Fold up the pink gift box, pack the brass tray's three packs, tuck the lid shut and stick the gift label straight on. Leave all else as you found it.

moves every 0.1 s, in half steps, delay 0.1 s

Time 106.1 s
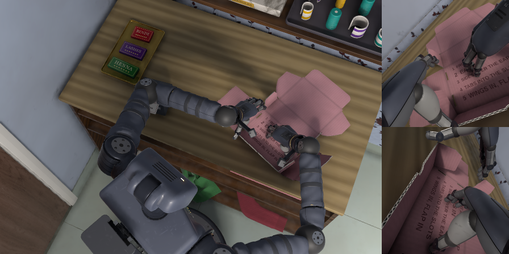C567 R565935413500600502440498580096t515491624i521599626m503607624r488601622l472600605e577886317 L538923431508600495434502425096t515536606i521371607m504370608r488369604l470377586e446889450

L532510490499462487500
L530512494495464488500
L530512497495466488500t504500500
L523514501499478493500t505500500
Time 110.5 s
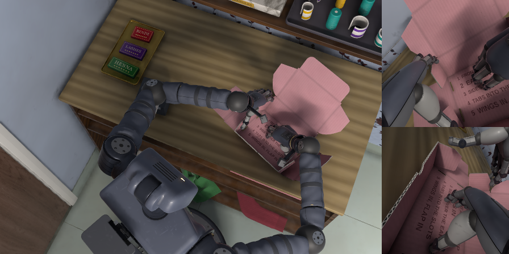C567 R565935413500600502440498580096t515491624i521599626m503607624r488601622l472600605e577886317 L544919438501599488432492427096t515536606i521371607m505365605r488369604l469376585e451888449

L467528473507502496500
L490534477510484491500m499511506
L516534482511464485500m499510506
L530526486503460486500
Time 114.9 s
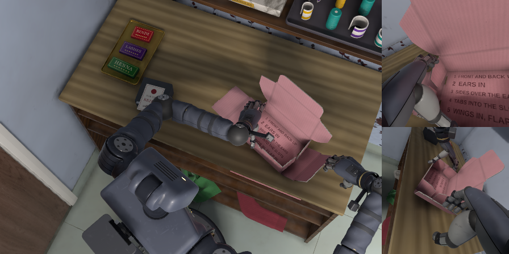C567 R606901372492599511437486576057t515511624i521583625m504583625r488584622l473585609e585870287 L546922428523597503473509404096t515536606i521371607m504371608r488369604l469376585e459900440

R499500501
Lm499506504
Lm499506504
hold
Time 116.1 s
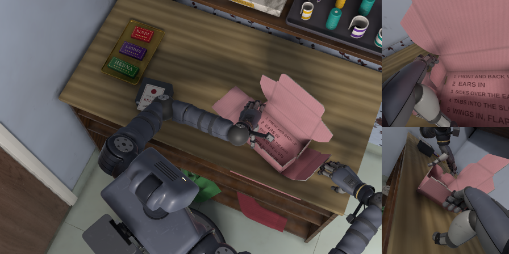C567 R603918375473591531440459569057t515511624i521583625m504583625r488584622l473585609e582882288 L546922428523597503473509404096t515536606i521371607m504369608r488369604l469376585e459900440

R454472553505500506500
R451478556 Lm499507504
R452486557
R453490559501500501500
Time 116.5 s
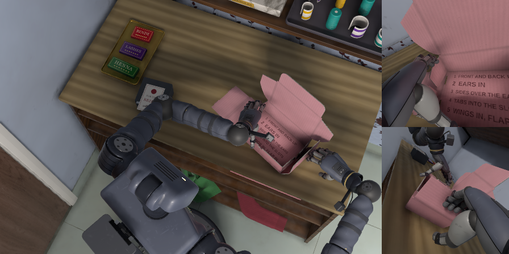C567 R592913386470589534442455567057t515511624i521583625m504583625r488584622l473585609e581884291 L546922428523597503473509404096t515537605i521371607m505369608r488369604l469376585e459900439

R456492562503500503500e499504531
R458504560504500504500e496508531 Lt502498502
R458522555507500505500t500502500i500499500m500499500r500498500l500499500e490520531 Lm498508503
R464542544497500497500
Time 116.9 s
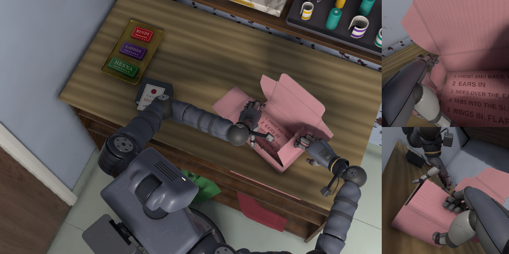C567 R582912399468588536442452566056t515511624i521581625m504583625r488584622l473585609e581886297 L546922428523597503473509404096t515537605i521371607m505369608r488369604l469376585e459900440

R476556530485500487500i500498500m500498500 Lt502498502
R488554519478500482500t500502500i500498500r500496500l500496500
R495544510477500481500t500510499i500494500m500498500r500493500l500493500 Lm498507504
R503532503478502482500t500508500i500497500
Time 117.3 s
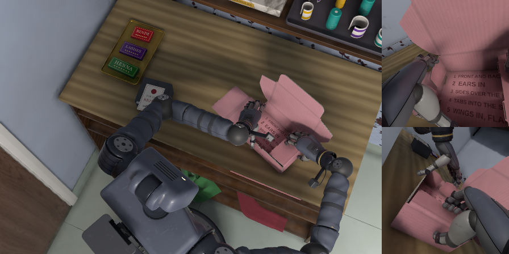C567 R577922404476593527438464570053t515513624i521579625m504581625r488580622l473582609e579887303 L546922428523597503473509404096t515536606i521371607m504370608r488369604l469376585e459899440

R503524500484500485500t500507500i500496500r500495500l500496500
R503518500486500488500t500505500i500496500m500497500r500496500l500497500 Lm498506504
R503516500489500488500t500504500i500495500r500498500l500497500
R504512499492500491500t500504500i500495500m500497500r500498499l499497500
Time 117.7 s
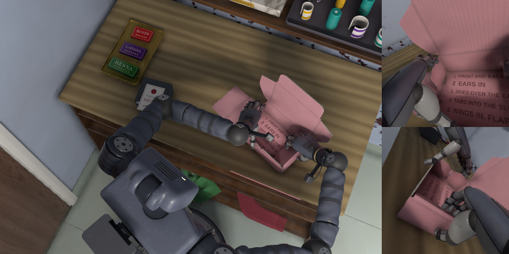C567 R578927404487598515436480574042t515520624i521575625m504578625r488574622l473576609e580884306 L546922428523597503473509404096t515536606i521371607m504370608r488369604l469376585e459899439

R504512499495500491500t500505499m500497500l499496500
R506512497495500491500t500505499i500496499m500497500r500499500
R506510497496502490500t500505499i500496499m500497500l500497500 Lm499506505
R506508497499502490500t500505500i500495500m500497500l500498500 Lt501499501
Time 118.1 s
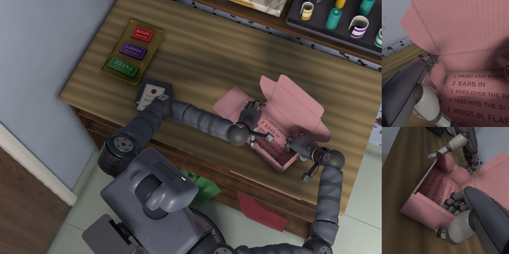C567 R579928403494599511435488575034t515524623i521571625m504574625r488573621l472572609e581883306 L546922428523597503473509404096t515536606i521371607m504370608r488369604l469376585e459899440

R506508497499500490500t501505500i500495500m500497500r500499500l500498500e505490490 Lm499507505
R506508495501500489500t501506499i500494499m500497499l500498500
R507506496505502487500t501508498i500495499m500496499r500498500l500496500
R504506496512502484500t500508498i500494499m500496500 Lm500507504
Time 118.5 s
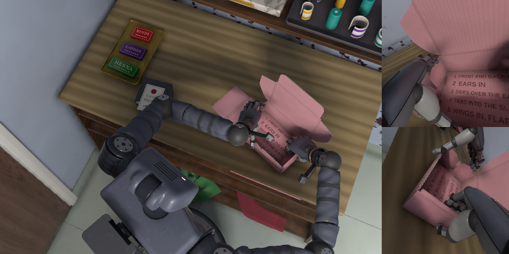C567 R580930402503599512434493575024t516530623i521568625m504570624r488572622l472569609e582881304 L546922428523597503473509404096t516536606i521371607m503369608r488369604l469376585e459900439

R503504497518500478500t500507498r500498500 Lt500499501
R501502499524500470500t500507499i500493499m500497500r500498500l500498500
R501502499531502466500t500508498i499492498m500496499l500498500 Lm500507504
R501502499537502464500t501509498i499491498m500496499r500498499l500498500
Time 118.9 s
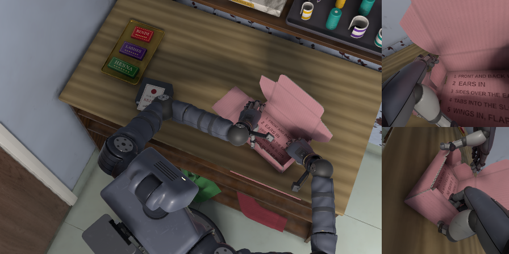C567 R580930401522594527434494575018t516534622i521566625m504567625r488569622l472566609e582882296 L546922428523597503473509404096t516536606i521371607m504369608r488369604l469376585e459900439

R501502499539502462500t501511496i499490497m500496499r500498499l500498500
R500504500537502461500t501512496i500489497m500496499l500498500
R501504501537502461500t501513495i500489497m500496499l500498500 Lm499507504
R501500501527500473500t501514495i499489497r500499500 Lt498499500
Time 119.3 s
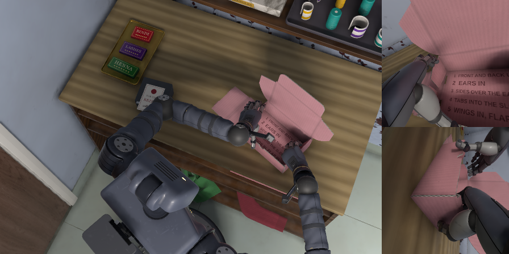C567 R581929402546573550433492574014t516535622i521564624m504564624r488567621l472563609e579887284 L546923428523597503473510404096t516536607i521371607m504370608r488369604l469376585e459900439

Rt501516494i499489497m500497499l500499500
Rt502517494i499488497m500496499l500499500
R503502503501500499500t501518493i499488496r500499500
Rt501520492i499487496m500496499l500499500
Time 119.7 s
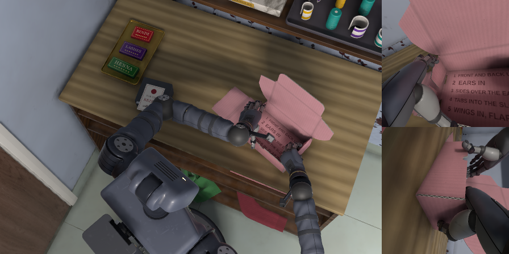C567 R582929402552565556432491573012t516536622i521562625m504563624r488566621l472562609e577890280 L546923428523597503473510404096t515537606i521371607m504370608r488369604l469376585e459900439

Rt502521492i499486496m500495499r500499500l500498500
Rt502522491i500486495r500499500
Rt502523490i500485495m500494498r500498500l500498500
R500500503t502525489i499484494m500493498l500498500
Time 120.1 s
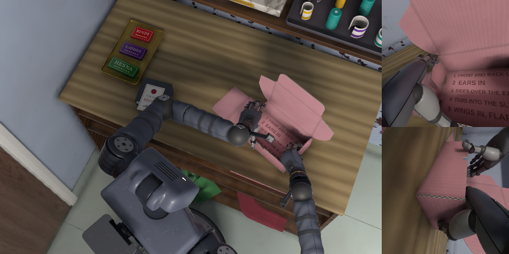C567 R582929402552565556432491573010t516536623i521561625m504562625r488565621l472560609e577890280 L546923428523597504473510404096t515537606i521371607m504369608r488369604l469376585e459900439

Rt502526489r500498500 Lt499498502
R501508504t502527488i498483494r500498500l501497499 Lm498508504
R504522504501496499500t503528486m500493497r500498500
R505534506501494499500t503529486i499483493r500498500
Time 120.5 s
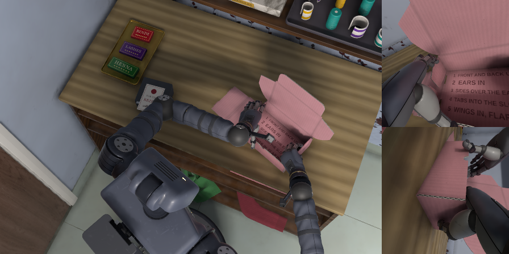C567 R582930402552564556432491573008t515537623i520559625m504560625r488563621l472559609e577890280 L546923428523597504473510404096t515536606i521371607m504369608r488369604l469376585e459900439

R507548505500494500500t504530485r500498500
R508554503m501494497r500498500
Rt505529486r500498500 Lt499499500
R507552502r500498500l501498499 Lt500500499
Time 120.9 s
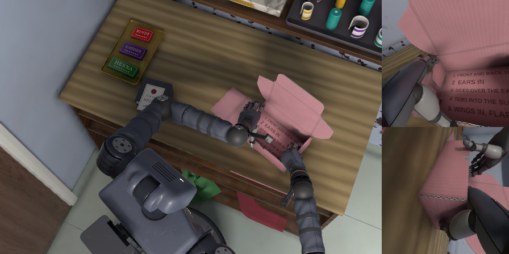C567 R582930403551566556431491572004t513538622i519555623m504558623r488561621l472560609e578889282 L546923427524597504473510404096t514535607i521371607m504370608r488369604l469376585e459900439

Rm500495498r500498499 Lt501501499
Rr500497499
Rl501498500
Lm499507504
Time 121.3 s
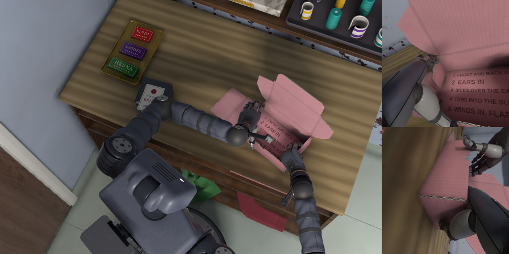C567 R582930402550566556431491572004t513538622i519555623m504558623r488560621l472561609e578889282 L546923427524597504473510404096t515536606i521371607m504370608r488369604l469376585e459900439

R508554503
R508558503
hold
R508558503
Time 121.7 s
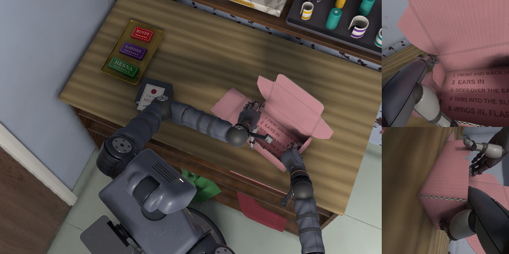C567 R582930402550566556431491572004t513538622i519555623m504558623r488560621l472561609e578889282 L545923427524597504473510404096t515536606i521371607m504370608r488369604l469376585e459900439

hold
hold
hold
hold
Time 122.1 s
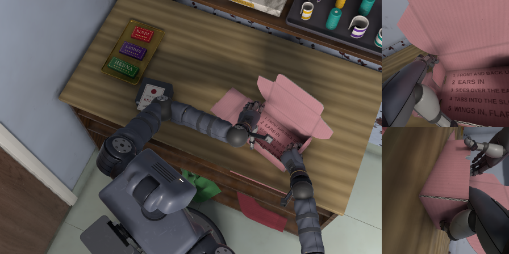C567 R582931402551566556432492572004t512538622i519555623m504558624r488560621l472561609e578889282 L545923427524597504473510404096t515536606i521371607m504370608r488369604l469376585e459900439

L507490505
L506466503496502504500t500497504i500504504m499508506r500504504l502504505
R507556502 L510454505498518504500t500489510i500512510m501510509r500512510l502511511
L511458509501534507500t500489509i500512510m501509508r500512510l502511511
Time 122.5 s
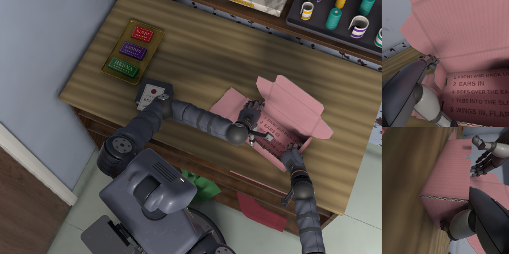C567 R582931403550566556431491572004t511538622i519556624m504558624r488560621l472561609e578889282 L545917427523597502471509405096t515535608i521373609m503377613r488371606l470378587e460899440

L514472512502548509500t500490507i500514509m501510508r500513509l501512510
L517488509504556507500t500493504i500514508m500511507r500513508l500511508e470468533
L518496505504560507500t500495503i500513507m500511506r500512507
L520498504505560509500t500496502i500511505m500512503r500512504
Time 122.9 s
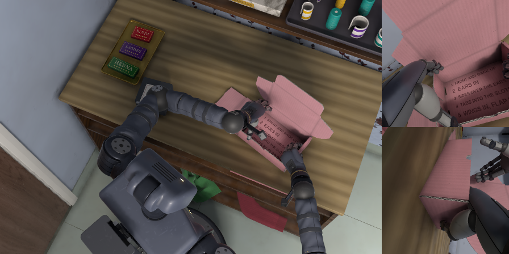C567 R582931403550566556431491572004t511538622i519556624m504558624r488560621l472561609e578888282 L547911427518598498438510422096t515522618i521390622m504390623r488388619l472394601e456892446

L520500504505560509500t500495503i500508503m500505501r500510502l500503502
L521500505504560507500t500492504i500502501m500505500r500506500l500503502
L521500505504560507500t500489505i500503500m500503500r500503500
L520500504507560507500t500493502i500504501
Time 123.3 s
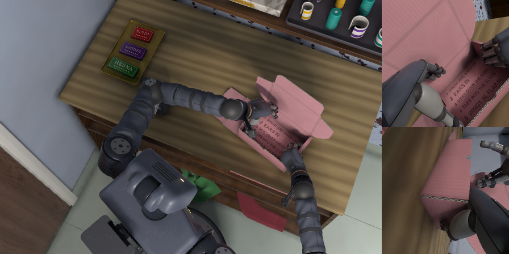C567 R582931403549566556431491572004t511538622i519556624m504558624r488560621l472561609e578888282 L549910427510599496409508459096t515515622i521398625m504399625r488400622l472399604e452887450

L520502504507560507500t500480503i500513501m500506500
L521504502504560507500t500495501i500500499m500501500
L520504501504560507500t500490502i500502500m500502500
L521504500505560506500t500506499i500493499m500497500
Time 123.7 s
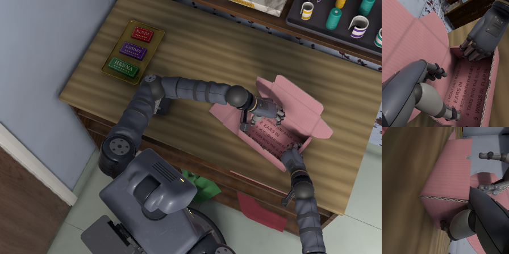C567 R582931403549566557431491571004t511538622i519556624m504558624r488560621l472561609e578888282 L552909426503600498400503503081t515501626i521406626m504403625r488400621l472400605e452882452

L521510497504560504500t500504499m500498500
L523516495503560503500
L523534493501554501500
R507554502t506522491i501490496m500496498r500498500 L522556494500546500500
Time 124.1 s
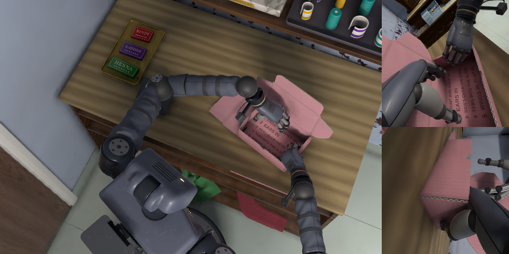C567 R582931403549566557431491571004t511538622i519556624m504558624r488560621l472561609e578888282 L555910424501600500411500546089t515505625i521401625m504401625r488400621l472400605e459880450

R508546503503496494500t502508498i500497499m500499500r500499500l500499500 L514584498499528501500e512526484
R510536505t500499500i500501500m500501500r500501500l500501500 L508598503
R510526505504496496500t500498500i499502500m500502500r500502500l500503500 L505590506
R511516506t500498499i499504500m500504500r500504500 L504574504
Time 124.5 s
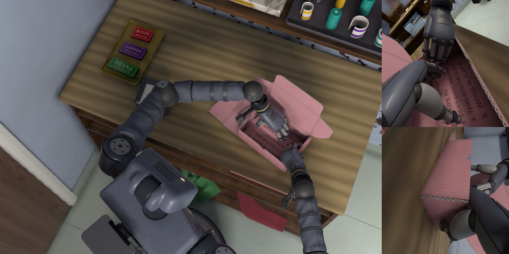C567 R582931403549566557430491571007t511535623i520556624m504559624r488560621l472561610e579888282 L557927423500600500420500561089t515505624i521401625m504401625r488400621l472400605e462886447

R513506505506496495500t500498499i499505500m500505500r500505500l500505500 L504554502
R508498503504496496500t502493501i501506501m500506501r500505500l500507500 L503538500
R508486503501498499500t503492502i502506501 L499530501
R507474505494498505500t503494502i502505501m500503501r500502501
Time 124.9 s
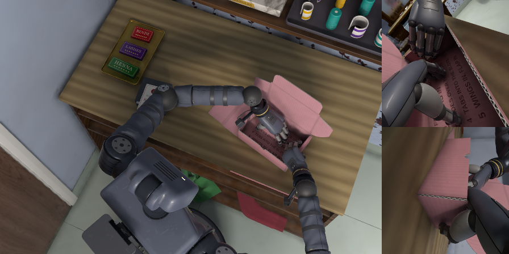C567 R583930404548565558428492569018t512531623i519563624m504565624r488566621l472568610e580886283 L558934423502600499420502560090t515507624i521401625m505403624r488400621l472400605e461890445

R507456507481500515500m500502501 Lm499496501
R504442507469504523500t501496501i500505501m500504501r500504500l500503500 Lt500497501
R499444501469506525500m500504500e518450532 Lm499494502
R500454492473508527500t501496500i500505500m500504500r500504500l500504500 Lt500496501
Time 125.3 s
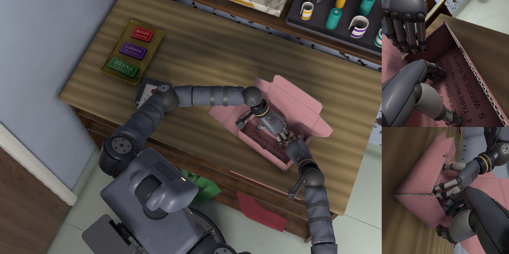C567 R583919404541579546430494571028t514525624i521568625m504568625r488569622l472571610e583879287 L558934423502600500420502560090t515507624i521401625m504404624r488400621l472400605e461890444

R521462476476510530500t501496500i500504500m500504500r500504500l500504500 Lm499493502
R546464464480510534500
R570466452483512537500t500495500i500505500m500505500r500505500l500505500 Lt501496500m499493501
R585468445483514540500i500503500l500503500 Lm498492501
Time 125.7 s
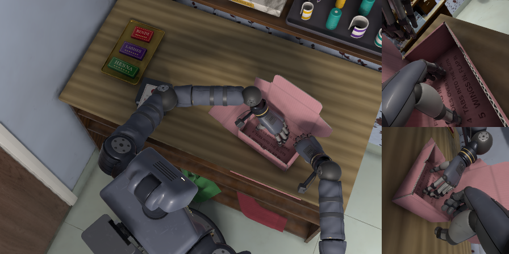C567 R588910397523593530437491577037t515521624i521573625m504573625r488573621l472576610e585871289 L558934423502600499420502560089t515507624i521401625m504403625r488400621l472400605e461890444

R590468445484516542500t500494500i500506500m500506500r500506500l500505500
R593472456487516539500t500497500i500503500m500503500r500503500 Lt501495501m498491501
R589484497494516532500t500496500i500504500m500504500r500504500l500504500
R583496544500518524500m500502500e502492582 Lm498491501
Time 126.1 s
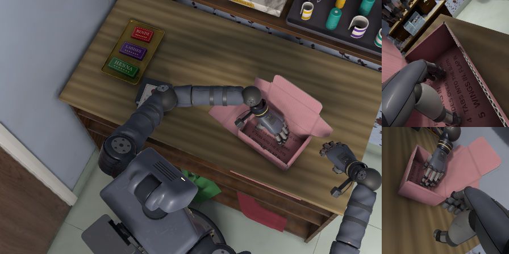C567 R606903386497598519451482585048t515515624i521578625m504578625r488579621l472581610e585868289 L558934423502600500420502561090t515507624i521401625m504403625r488400621l472400605e461890445

R560508575505516514500e497494595 Lt501495501m498490501
R534512585507512505500e492498586 Lt501494502
R493512566504508502500 Lm498490501
R460506539503506500500
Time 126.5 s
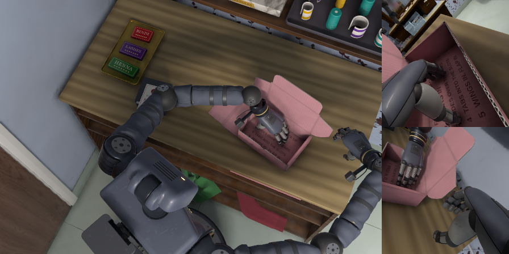C567 R615903401489597523462474589052t515513624i521580625m504580625r488581621l472583610e585867307 L558934424502600499420502561090t515506624i521401625m504401626r488400621l472400605e461890445

R449506498503504500500 Lm498492500
R442508472503504500500
R435512470503512500500i502505500 Lt499492501
R432514478503520500500i502505500e497504413 Lm501496501
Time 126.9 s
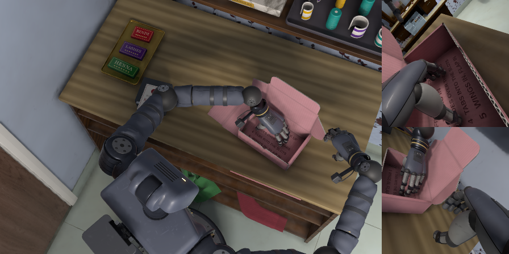C567 R605903398490596527467471590051t515513624i520577625m504580625r488581621l472583610e585870298 L558934424502600500420502560094t515508624i521401625m502397625r488400621l472400605e461890445

R431510493504530502500e496488425 Lm501498501
R434504508506540500500i501503500 Lt500491501m502500501
R445500520506544500500 Lm502502501
R456498526504542502500e500494494 Lm502503501
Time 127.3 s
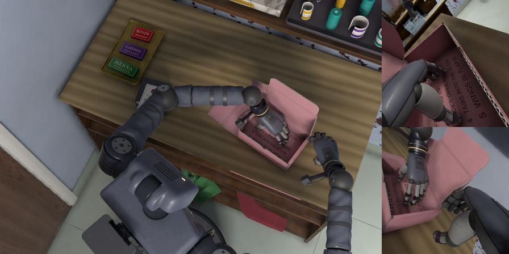C567 R590904397498595532490468594052t515513624i521581625m504580625r488581621l472583610e585869282 L558934424502600500420502560094t515507624i521401625m502395625r488400621l472400605e461890445

R463498528504542502500e498518513 Lt499490502m502504501
R467500532503546500500 Lm502506501
R473498538503550500500 Lm502507502
R477500546504552499500 Lt499489502m503507502
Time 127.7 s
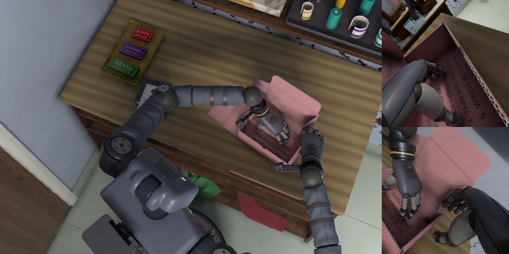C567 R582904403508594534521465591052t515513624i521581625m504580625r488581621l472583610e585870284 L558934424502600500420502560095t515508624i521401625m503395625r488400621l472400605e461890445

R482500543504548499500 Lt499488502m503508502
R492502527503530500500 Lm503509502
R497502500496510501500i500501500 Lt498487503m503510502
R488498463484496506500 Lm503512502
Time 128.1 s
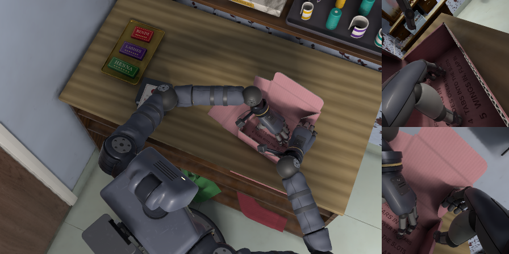C567 R578903409517593533545463581053t515513624i521581625m504580625r488581621l472583610e583878296 L558934424502600500420502560095t516508624i521401625m503396625r488400621l472400605e461890444

R473496438477486510500 Lt498486503
R466498433474472507500 Lt498486502m503513502
R466502445473458503500i500499500 L494520500t498489502i500497500m503510502r500497500l500498499
R469506460473450500500 L494494500
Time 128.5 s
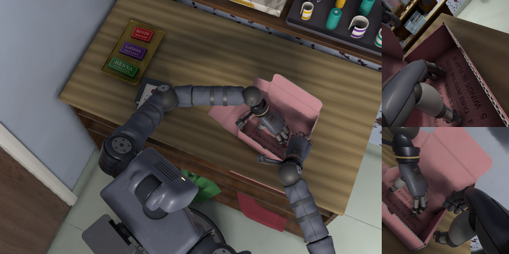C567 R571902396510598519533478592053t515513624i521582625m504580625r488581621l472583610e584873290 L558934424502600500420502560092t515507625i521401625m504398625r488400621l472400605e461890444

R476510479478450496500 L494460503500502503500t500492500i500507500m500509500r500507500l501503502
R479512503483454491500e505480520 L492418510497498497500t501493499i500512500m498511499r500512500l501509504
R479514524489458488500 L484390515495496494500i500510499m498510499r500512500
R485516538492462485500 L472390523492494491500t501494499i500509500m499512500r500512500l500507503e466460531
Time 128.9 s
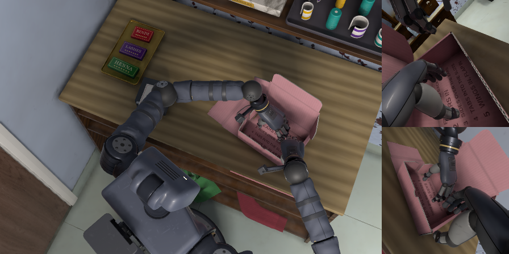C567 R566904393510599508497492600052t515513624i521581625m504580625r488581621l472583610e586868288 L557922425503600498419503559071t515495625i521408626m504410625r488407622l472405607e460887447

R494526546494468487500 L463410536492492488500t500492499i500512500m500512500r500512500l500511502
R503546557495476491500 L441446559491490484500t500491500i500512500m500512500r500512500l500515501
R507564561496484493500 L421478577487490480500t500490500i500511500m500511500r500512500l500512500
R505574550497492494500 L415490585485488478500t500490500i500510500m500506500r500505500l500510499
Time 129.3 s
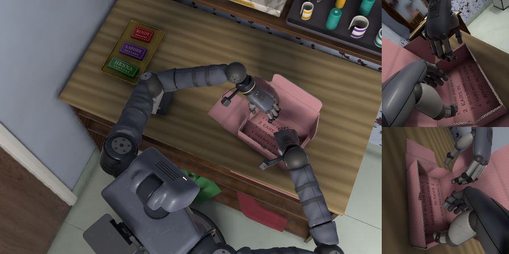C567 R566912404516598506475498597052t515513624i521581625m504580625r488581621l472583610e585869300 L547906434514599493417515553048t515486625i521421625m504425626r488422622l473420609e448881453

R504576534500496497500 L415492585487488480500t500492500i500505500m500503500r500505500l500505500
R503576519 L417496581487488480500t500497500i500504500r500503500l500504500
R502570511 L420508578488490481500i500502500m500501500e403504491
R500558508 L426532576490492483500t501487497i500509498m500504499r500502500
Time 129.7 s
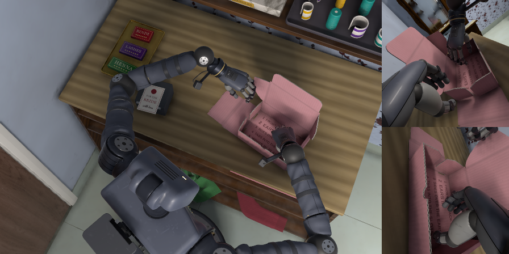C567 R566928411518598506472499596052t515513624i521581625m504580625r488581621l472583610e583877308 L529904452531594485417534543034t515478625i521429626m504430626r488428622l472427609e423885454

R500546506 L433560569491494484500t500498500i500501500m500500499
R503540503 L448586556492496488500m500499500
R504542499e496510501 L463586542495498491500
R506544497 L485554522
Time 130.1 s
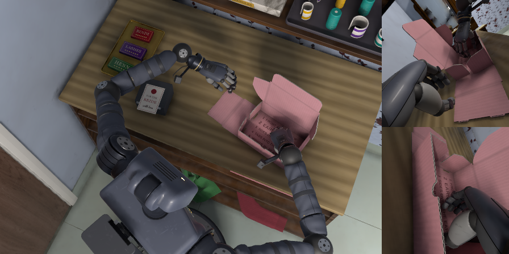C567 R566934413519598508472498596053t514511624i521578625m504580625r488581621l472583610e581881309 L515918465542589480420546537029t515475624i521431625m504430625r488430622l472427609e410889450

R507544496t501503501i500504501 L501520510t500501500
Rt502504501i501505501 L507506505
Rt502505501i501506501
Rt502506500i501507501
Rt503506500i501507501
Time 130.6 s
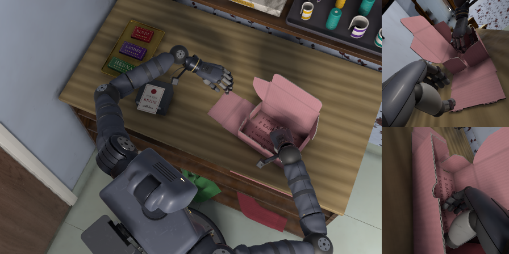C567 R566934413519598507472498596053t514510624i520577625m504580625r488581621l472583610e581880310 L514922467543588480420547537031t515476624i521430626m504430625r488430622l472427609e409892448

Rt503507500i501508501 L507502505
Ri501508501
Rt503507501i501509502
Rt503507501
Rt503508500i502510501
